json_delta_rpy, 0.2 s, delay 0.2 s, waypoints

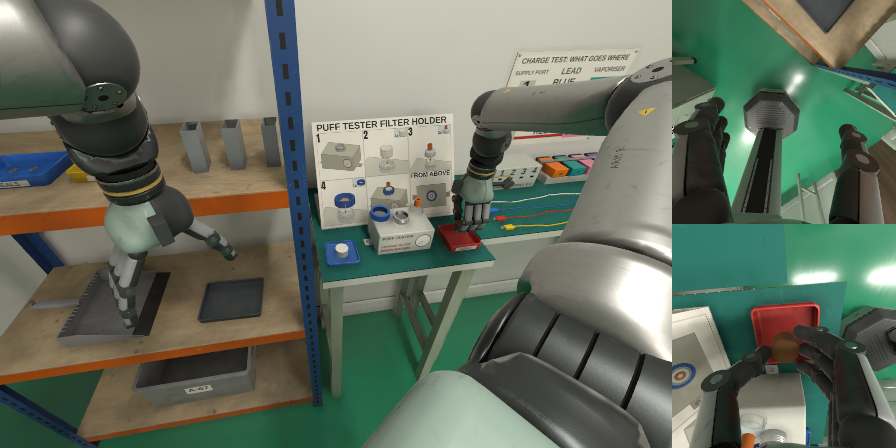R 344 -735 66, 1 0 -100, -84 55 -1, 30, tips 0 -23 144, 23 19 146, 0 25 147, -23 21 146. L 477 -89 237, 0 0 -100, 0 -100 0, 126, tips 0 76 145, 23 -74 147, 0 -74 147, -23 -74 147. Base. Camera 117 -62 568, 57 -52 -63, -68 -73 0

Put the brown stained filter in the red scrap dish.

{"right": {"position": {"x": -3.0, "y": 1.8, "z": -34.5}, "rotation": {"roll": -0.1, "pitch": 0.3, "yaw": 0.0}, "grip": 0.12, "thumb": {"thumb_x": 0.0, "thumb_y": 3.1, "thumb_z": -1.1}, "index": {"index_x": 0.0, "index_y": 0.5, "index_z": 0.1}, "middle": {"middle_x": 0.0, "middle_y": -5.3, "middle_z": -1.4}, "ring": {"ring_x": 0.0, "ring_y": -0.1, "ring_z": 0.1}}, "left": {"position": {"x": -0.2, "y": -0.1, "z": -0.2}, "rotation": {"roll": -0.1, "pitch": -0.1, "yaw": 0.0}}, "base": {"forward": 0.1, "left": -0.3, "turn_left": 0.0}}
